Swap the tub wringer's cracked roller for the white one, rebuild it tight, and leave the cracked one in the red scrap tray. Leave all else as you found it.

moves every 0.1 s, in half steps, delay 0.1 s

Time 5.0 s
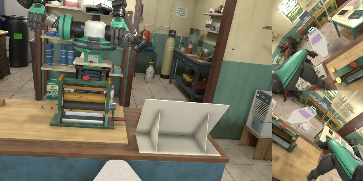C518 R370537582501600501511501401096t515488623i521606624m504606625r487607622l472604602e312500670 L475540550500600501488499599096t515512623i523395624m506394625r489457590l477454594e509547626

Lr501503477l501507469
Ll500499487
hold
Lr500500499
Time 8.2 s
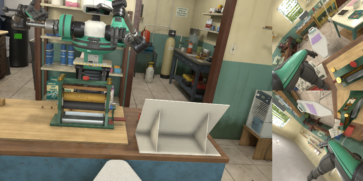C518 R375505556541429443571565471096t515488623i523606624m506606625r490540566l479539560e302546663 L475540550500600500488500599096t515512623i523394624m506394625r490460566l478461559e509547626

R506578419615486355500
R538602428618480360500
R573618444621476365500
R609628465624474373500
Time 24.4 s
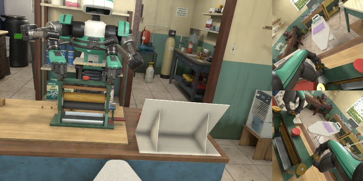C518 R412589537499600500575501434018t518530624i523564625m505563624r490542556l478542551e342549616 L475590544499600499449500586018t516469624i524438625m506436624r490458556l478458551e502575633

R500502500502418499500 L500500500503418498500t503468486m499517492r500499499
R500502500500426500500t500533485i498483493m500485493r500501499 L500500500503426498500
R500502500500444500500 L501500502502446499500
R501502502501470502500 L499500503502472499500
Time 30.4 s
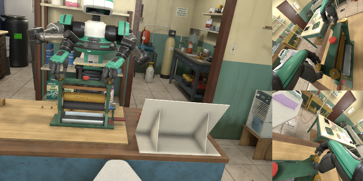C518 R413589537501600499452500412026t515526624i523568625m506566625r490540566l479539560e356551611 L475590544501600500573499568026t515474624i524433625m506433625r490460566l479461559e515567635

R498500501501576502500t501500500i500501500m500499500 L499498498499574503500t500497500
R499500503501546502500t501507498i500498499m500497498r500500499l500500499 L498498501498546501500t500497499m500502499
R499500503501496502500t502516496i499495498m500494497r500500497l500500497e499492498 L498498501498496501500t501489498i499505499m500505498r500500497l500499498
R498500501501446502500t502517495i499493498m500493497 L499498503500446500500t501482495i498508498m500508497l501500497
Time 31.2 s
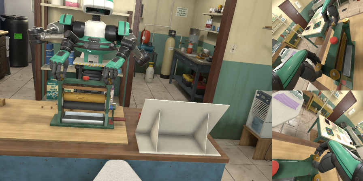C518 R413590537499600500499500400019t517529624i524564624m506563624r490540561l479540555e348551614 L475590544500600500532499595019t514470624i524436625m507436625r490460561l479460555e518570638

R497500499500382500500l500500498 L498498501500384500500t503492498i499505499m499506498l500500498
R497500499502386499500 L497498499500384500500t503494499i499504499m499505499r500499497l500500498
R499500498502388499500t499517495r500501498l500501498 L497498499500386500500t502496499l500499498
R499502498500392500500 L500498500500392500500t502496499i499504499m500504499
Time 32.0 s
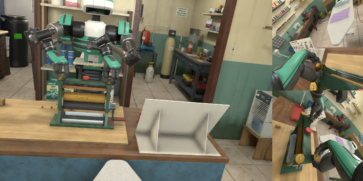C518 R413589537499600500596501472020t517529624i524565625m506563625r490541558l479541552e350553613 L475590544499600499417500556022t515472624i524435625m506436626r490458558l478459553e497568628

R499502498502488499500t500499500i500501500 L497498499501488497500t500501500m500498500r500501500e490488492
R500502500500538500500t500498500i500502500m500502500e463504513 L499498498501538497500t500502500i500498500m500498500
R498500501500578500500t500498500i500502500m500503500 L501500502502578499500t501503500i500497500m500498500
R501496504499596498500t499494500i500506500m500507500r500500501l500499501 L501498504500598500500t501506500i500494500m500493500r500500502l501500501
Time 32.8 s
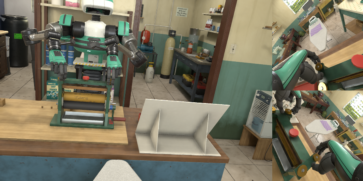C518 R412589537500600500530500405036t516521624i524573625m506573625r490541562l479538557e342555617 L475590544501600501502499600037t515479624i524428625m506426625r490460563l478461556e514572636

R502498499499618498500t499505500i500496500m500496500 L502498499499620503500t500495500i500505500m500504500l501500504
R502498499500620500500t499505500i500494500m500495500 L503498501499620503500
R500498500500610500500t500505500m500495500 L502496499497610502500t500496500i500505500m500505500
R501498502501596502500t500504500i500495500m500496500 L501498497498594504500t500497500i500504500m500504500
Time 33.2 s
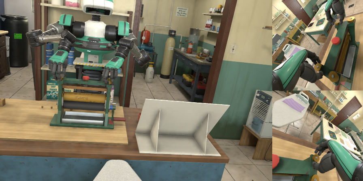C518 R412589537501600499455500411026t515526625i524567625m506567625r490541566l479539559e355555612 L475589544501600500571500570026t515474624i524433625m506431625r490459566l479461560e517568636

R498500501501582502500t500502500i499499500m500499500 L499500498499580503500t500497500m500504500
R500500500503572501500t501508498i499497499m500498499r500500498l500501499 L499498498500570500500t500499500m500501500
R498502501501550502500t502515496i499494498m500495498r500500497l501500497 L498498501500550500500t500492498i499505499m500504499r500500498l500500498
R499500503501524502500t502519494i499492498m500493497l501500497 L498498501500524500500t501484496i499508498m500507498r500500497
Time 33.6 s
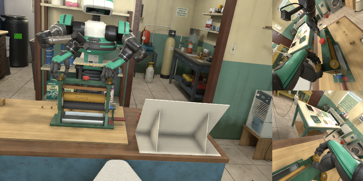C518 R413589537501600499423500436021t514529624i523564625m506565625r490541565l479539558e369554610 L475589544500600500593500536022t516472624i524436625m506434625r490459566l479461559e510561630

R498500501i499494498r500500497l501500497 Lt501482494i499509497m500507497l501500497
Rt503518494i499492498m500491497r499500497 Lt500488497i499505498m500504498r500500497
Rl500500498 Lt500491498m500503499r500500497l501500498
Rr500500497l500500498 Li499504499r500500497l500500498
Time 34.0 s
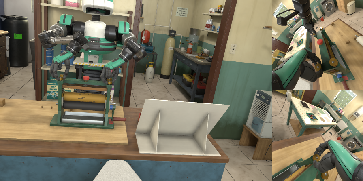C518 R413589537500600500422500438019t515530624i524563625m506565624r490540561l479539555e370554610 L475590544500600500594500534020t516471624i524437625m506435625r490460561l479461556e509561629

Rt502518495l500500498 Lr500500497l500500498
L499498498t500491498m500503499l500500498
Rt502516495i499494498m500493497r500501497l500501498 L496498498t499492498i499504499m500502499r500499497l500499498
Rt502514496m500494498 Ll500499498
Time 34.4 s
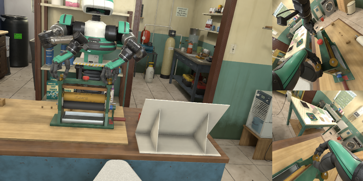C518 R413589537500600500422500438019t515529624i524563625m506565624r490541558l479540553e370554610 L475589544500600500594500534020t516471624i524437625m506435625r490459559l479460553e509560629

Rt502512497i499495499
Rm500495498r499501499l500501499 Lt500490497m500503499r499499498l500499499
Rt502511497i499496499 Ll500499499
R498500501500494500500t501510498m500496499r500501499l500501499 L499498498500492500500t500489497i500504499r499499499
R498500501500472500500t501509498r500501499l500501500e465498502 L499498498500470500500t500488497m500503499r500499499
R497500499502442499500i499496499 L499498498500442500500i499505499
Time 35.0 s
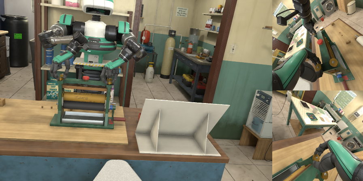C518 R413589537500600500426500433020t515529624i523564625m507565625r490542556l478542551e368554610 L475590544500600501591500541020t516471624i524437625m506435625r490458556l478459551e511562630

R497500499502412499500t501508498 L499498498500412500500t500487496i499506498m500505498
R499502498500392500500t500508498i500497499m499497499 L499498498500392500500t500487497
R499502498500382500500t499508498 L499498498498382501500t500488497i499506499m500505499
R500502500501380502500e419506530 L499498498498380501500t500489497
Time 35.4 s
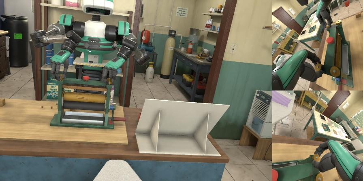C518 R413589537500600500485500401020t516529624i524564625m506564625r490543556l478542551e350556614 L475589544500600501545499589019t515471624i524437625m506435625r490457556l478459551e518570637

R499502498501380502500t498509498i499496499 L499498498500380500500t501490498i499505499m500504499
R499502498500380500500t498510497i499495499m500496499 L499498498500382500500t501493499i499504499m500504499
R497502499501382497500t498511497m500495498 L502500499500382500500t502495499i499503499m500503499r500500501
R497502499501388497500 L502500499500386500500t502496499i500502499m500502499r500500502l500500501e433484461
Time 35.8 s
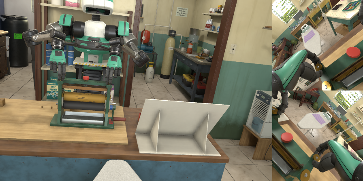C518 R412589537499600501562501421019t516530624i524564625m506565625r490543556l478542551e342556617 L475589544499600499466500594020t515471625i524437626m507435625r490457556l478459551e511571634

R499502498502400499500t498510497 L500500500502398499500t501497499i500502499r500501503l501501502
R499502498500412500500t499507498i500496499m500497499 L500500500502412499500t500498500i500501500m500501500l500501501
R501502497500422500500t500502500i500499500m500499500 L500500500502424499500t500499500i499500500r500500499l500500499
R500502500500440500500t500499500i500501500m500501500 L501500502502442499500t500501500i499500500m500499500
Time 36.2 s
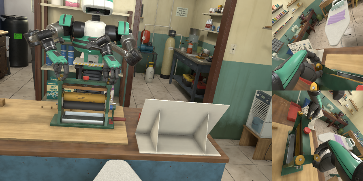C518 R412589537500600500594500466020t516529624i524564625m506565625r490543556l478542551e351555613 L475589544500600499420500560022t515472625i524436626m507434625r490458559l478460553e497567628

R500502500500488500500i500502500m500502500 L500500500502490499500i500499500m500499500l500499499
R500502500500538500500t499499500i500502500m500503500e463506513 L500500500502540499500t500502500i500498500m500498500
R500500500500580500500t499498500i500503500m500503500 L501500502500582500500t500503500i500497500m500498500
R501498502499602498500t499493500i499506500m500506500r500499502l500499501 L501498504500602500500t500506500i500493500m500494500r500500501l500500501e588524537
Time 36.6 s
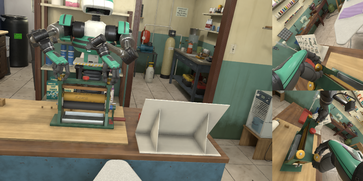C518 R412590537499600500594501466025t516527624i524567625m506567625r490543556l478542551e348555615 L475589544500600500421500561025t515474625i524435626m507432626r490458557l478459551e501568629

R502498503499612498500i499507500r500499504l501498503e460516520 L502498503500612500500t500506500i500493500r500500503l501502503
R504498502499614498500i500504500l501498506 L501498502500616500500t500504500r500501503l501503504
R503496501499616498500m501501501r500499506l500499503 L500498500499618503500r500503504l501501505
R502498499499618498500t500504500i500498500m501499501r500499507l500499505 L500500500499620503500t500495500i500504500m500503500r500501507l500500506
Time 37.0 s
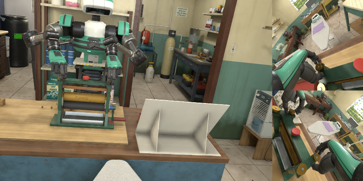C518 R412589537500600501545501410037t515521624i523573625m506573625r490541560l478540555e343557617 L475589544501600501485499599037t515479625i524427626m507427626r490459560l479461555e515570636

R502498499499620498500t500505500i500495500m501496500 L502500499499620503500t500496499i500502499m500502499
R502498499499618498500t500505500m500495500 L502498499497618502500t501491499i499505499m500504499r500499502l500500501
R502498499498608501500t500504500i500495500m500495500l501500501 L500496500497606502500t500496500i500505500m500504500r500500501l501500500
R500498500501594502500t500504500i500495500m500495500 L499496498498594504500i500504500m500504500
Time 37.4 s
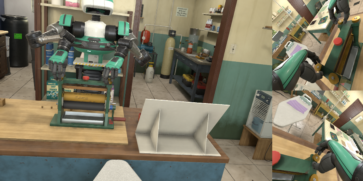C518 R412589537502600500467500406027t515526624i524569625m506568625r490541566l478539559e356557613 L475589544501600500561499579027t515473624i523432625m507430625r490459566l478461559e517567635

R501500502501580502500t500504499i500498499m500498499 L499498498499580503500t499503500i500503500m500504500
R498500501501566502500t501510497i500497499m500497498r500500497l500501498e568486490 L499498498499566503500t500495499m500501500r500500499
R498500501501522502500t502517495i499494498m499494497 L497498499500522500500t501488497i499505499m499504499r500500497l500500498
R498498501501472502500t503518494i499493498m499493497r500500497l501500497 L500498500500470500500t502480494i499508498m499507497
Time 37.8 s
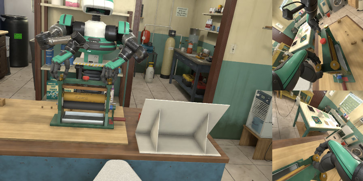C518 R413589537501600499425500434021t514528624i524565625m506565624r490541565l479539558e368555610 L475589544500600500592500539023t515472624i524435625m507434625r490460566l479461559e511561630

R497500499503424501500t504518495i499492498m500492498r500500497l501501498 L498500501500424500500t501482494r500500497l500500497
R497498499503396501500t503518495m500493498r500500497l501501498e406504518 L498498501500396500500t501481494i499509497m500507497r500500497
R499498498503382501500r500500497l500500498 L497498499500384500500i498510497r500500497l501499498
R499500498501380502500r500500497l500500498 L497498499500380500500t502483495m500508497r500500497l501499498
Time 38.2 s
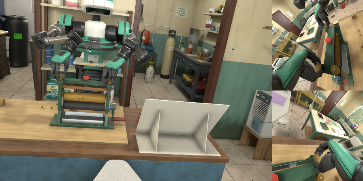C518 R412589537500600500479500402019t515529624i524564625m506563624r490541561l479540555e352557614 L475589544500600501550499586019t514470624i524436625m506435624r490460561l479460556e518568637

R499500498501378502500t501517495m500495498l500500498 L497498499500380500500t503483495i498509497r500500497l500499498
R499500498501378502500t501516495i499493498r500501497l500501498 L499498498500380500500
R499502498502382499500t500515495m500496498l500501498 L499498498500382500500t503485496i499508498m500507498r500499498l500500498
R499502498502386499500t500514496i499494498 L499498498500386500500t503486496i499507498m500506498l500499498
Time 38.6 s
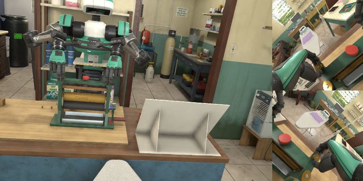C518 R412589537499600500557501418019t515530624i523565625m506563624r490541557l478541552e343558617 L475589544499600500471500596019t514470624i524436625m506435624r491460558l479459553e513570635

R499502498502394499500i499493498r499501499l500501499 L499498498502396499500t503487496m500505498r499499498e425480461
R500502500502406499500t500513497i499494499m500496499 L500500500502408499500t502489497i499506498m500505498
R502502499502418499500t500505499i500497500m500498500r500501500 L500500500502420499500t501496499i499502499m500502499r500499500
R500502500502430499500t500499500i500500499m500501500r501499500l500499500 L500500500502430499500t499500500i500499500m500499500r501500501l500501501
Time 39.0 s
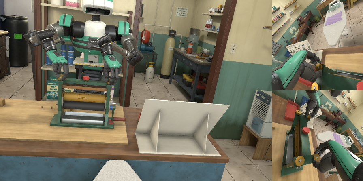C518 R412589537499600500593501463020t515530624i523565625m506564624r490542556l478542551e351556614 L475589544499600499423500564020t514470624i524436625m506435624r490459557l478458552e499567628

R500502500502472499500t500499500i500501500 L500500500502472499500t500501500i500499500m500499500
R500502500500522500500t499498500i500502500m500502500 L500500500502524499500t500501500i500498500m500498500
R500500500500570500500t500498500i500502500m500502500e438514523 L501500502501572497500t501502500i500498500m500498500e566518523
R502498503499598498500t500495500i500504500m500505500r500500501l501500501 L501498504499598498500t501505500i500496500m500496500
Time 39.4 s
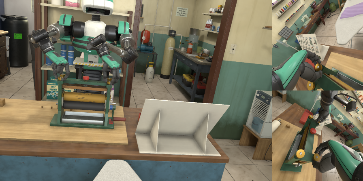C518 R412590537499600500593501463024t515527624i524567625m506566624r491541557l478541551e350556614 L475589543500600500423500564025t514473624i524433625m506432625r491459558l478459553e500567628

R503496505499612498500t500494500i500505500m500506500r500499502l501499503e451516524 L501498504500612500500t501508500i500494500m500495500r500502503l501501502
R505496504498616497500m500505501r499500505 L502498503500618500500t501506500r499501506l501502503
R503496501498618497500r499499504l500499506 L503500501500620500500t500503500l500501505
R501500497499620498500t500502501r500500507l500499506 L502500499500620500500t500498500i499500500r499499505l500500505
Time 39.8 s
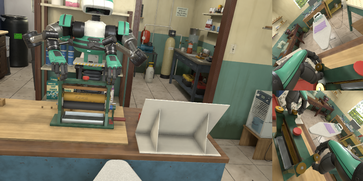C518 R412589537500600500539500408035t515521624i524572625m506572625r490540561l479540555e343559617 L475589544501600501491500600037t515480624i524427625m506428625r490460563l479461556e516570636

R501498497500620500500t500505500i500497500m500496500r500500505 L502498499499620503500t500494500i500504500m501504500
R502498499500620500500t500506500 L502498499499620503500t500495500r500500502
R501498502500610500500t500506499i500496500m500495500 L502498499499610503500t500496500i500504500
R501498502500596500500t500504500i500497500m500496500 L499498498499596503500t500497500i500504500m500504500
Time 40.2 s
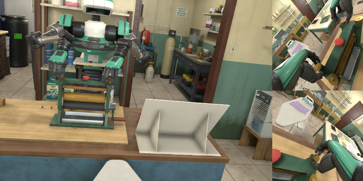C518 R412589537501600500470500405028t515526624i524570625m506568625r490540566l479539560e356559613 L475589544501600501558499581029t515475624i524431625m507431625r490460566l479461559e518567636

R500498500501582502500t500499500i500497500m500496500 L499498498499582503500t500497500i500504500
R500498500501572502500i500497500 L497498499498570501500t500501500i500499500m500499500
R500500500501532502500t501505499i499500500 L497498499498532501500t500495499i499501500m500501500r500500499l500500499
R499500503503480501500t502513497i499497499m500496498r500500498l500500498 L498498501500480500500t501487497i499504499m499504499r500500497l500500497
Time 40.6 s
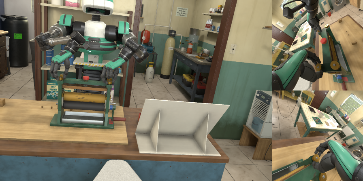C518 R413589537501600499425500434024t514526624i524566625m506565625r490540566l479539560e369557611 L475589544500600500592500540026t515474624i524433625m507433625r490460566l479461559e511561630

R499500503503432501500t502518495i499495498m500493497r500500497l501500497e433506509 L501500502500430500500t502480494i499509498m499508497l501500497
R497500502501402502500t501518495i500494499m500492497r500500497 L497498502500400500500r500500497
R496500501501386502500t500517495i500495499m500491497r500500497l501501497 L496498501500386500500t502482495i499509498m500507498r500500497l501499498
R496500501501380502500m500491496r500500497 L496498501500382500500i499510497l500500498
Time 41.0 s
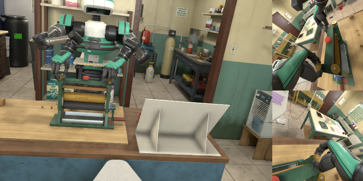C518 R413589537500600500465500406019t517530624i523564624m506565625r490540563l479539557e354559614 L476589544500600500562500578019t514470623i524435625m506436624r490460563l479461556e519568637

R496500498502378499500t498516495r500500497l500500498e427500525 L494498499500380500500t503483495r500500497l500500498
R496502498502380499500t498515496i499496499r500500497l500500498 L496498498500380500500t504484495i498509497l500500498
R496502498502382499500t497514495m500492497l500500498 L496498498500382500500t504486496i498507498m500506498r500499497l500499498
R496502498500384500500i499497499m500493497r500501498l500501498 L496498498500384500500t504488496m500505498l500499498e435488462
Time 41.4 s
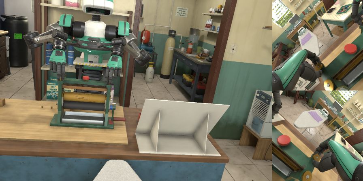C518 R413589538499600501545501410018t517530624i523564624m506565625r490540559l479540554e344559617 L475589544499600500485499599019t514470624i524435625m506436624r490460559l479460554e514569635

R498502497502392499500t497513496r500501498l500501498 L498498497499392498500t503489497i499507498r500499498l500499498
R498502497502404499500t497512496i500497499 L499498498501404497500t503489497i499506498m500504498
R498502497502418499500t498506499i500498500m500497499 L499498498502418499500t501494499i500503500m500502500
R501502497502428499500t500501500i500500501m500500501r500499501l500499501 L499498498502428499500t500499500i500499500m500500501r500500501l500500501
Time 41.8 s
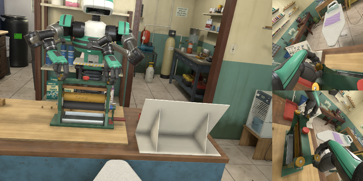C518 R412589537499600500592501461019t517530624i523564624m506565624r490541557l478541552e351557614 L475589544499600500425500566020t515471624i523435625m506436624r490459557l478459551e501566628

R501502497502448499500t500499500i500501500m500501500 L499500498502448499500t500501500i500499500m500499500
R502502499500472500500t499499500i500502500m500502500r500500501 L497500499501472497500i500498500m500498500
Rt499498500m500503500 L500500500t501502500i500498500
R501498502t499497500i500503500m500503500 Lt501503500i500496500m500497500
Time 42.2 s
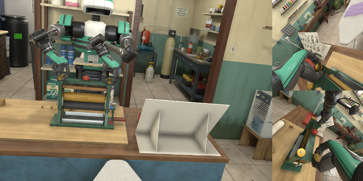C518 R412589537500600500599500489024t518528624i523566625m506567625r491540558l478540553e357555612 L475589544500600499409500540025t514473624i523433625m506433625r490459558l478459552e494564626

Rt498493500i500506500m500505500r500500503l500500502 Lt501506500i500495500m500493500r500500502l500500502
Rt498494500r500500504 Li500496500m500494500r500500504l501503503
Rt498496500m500503500r500499503l501499505 Li500497500m500497500r500501503l501502504
Rr500500502 L501500502t500502500r500500502l500500502
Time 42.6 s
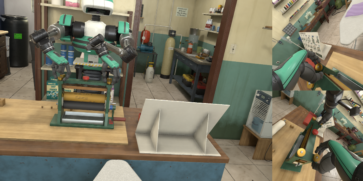C518 R412589537500600500599500490035t516522624i523572625m506572625r491540561l478540555e357554612 L475589544500600500409500541035t515478624i523428625m506427625r490459561l479461555e494564626

Rr500500502l501500504 Lr500500502l500500502
Rr500500502l500500502 Ll500500502
Rr500500502 Lr500500502
Rr500500502 Lr500500502l500500502
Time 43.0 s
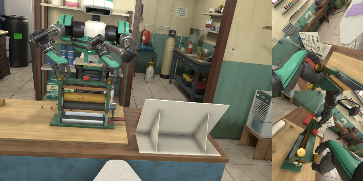C518 R413589537500600500599500490036t515521624i523572625m506573625r491540565l479539559e357554612 L475589544500600500409500541037t515479624i523427625m506427625r490459564l478461558e494564626

Lr500500502
R500500500500506500500 L500500500500506500500
R500500500500528500500 L500500500500528500500
R500500500499554498500 L501500502500554500500
R498500501499582498500 L501498502500582500500e578520530
